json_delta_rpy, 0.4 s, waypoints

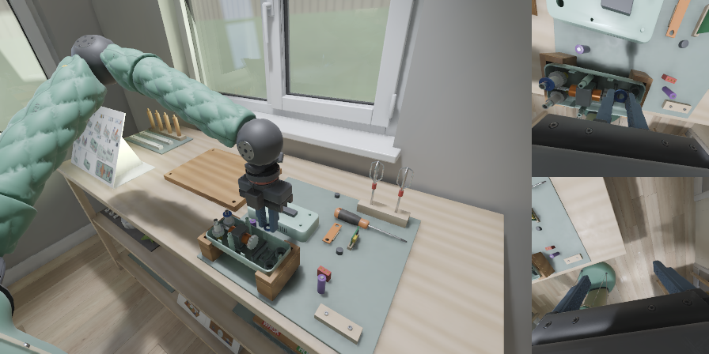R 564 -478 317, 0 0 -100, 0 -100 0, 110. L 576 -18 137, 0 -1 -100, 10 -100 1, 22. Base. Camera 263 -335 553, 60 59 -54, 67 -74 -7

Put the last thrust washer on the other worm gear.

{"right": {"position": {"x": 0.2, "y": 0.1, "z": 0.0}}, "left": {"position": {"x": -43.4, "y": 83.3, "z": 24.8}, "rotation": {"roll": 0.2, "pitch": 0.2, "yaw": 0.0}, "grip": 0.00}}
